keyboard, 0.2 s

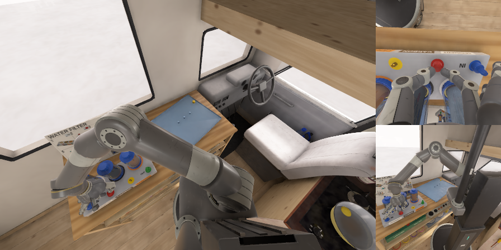R -461 801 68, -2 100 -1, -84 -2 -55, 11, tips 0 -19 175, 30 123 158, 0 15 177, -30 121 160. Base. Camera 897, 0 84 55, 100 0 0

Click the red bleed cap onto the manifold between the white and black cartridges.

> d1 r39 w3 z38 thumb 0 -4 0 middle 0 6 0 ring 0 1 -1
